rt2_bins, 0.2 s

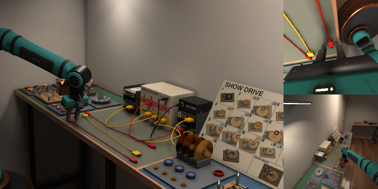R 285 -427 21, 9 33 -94, -97 26 0, 30. Camera -761 -1619 576, 77 58 -27, 61 -79 3

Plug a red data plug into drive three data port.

0 128 128 127 128 128 127 185
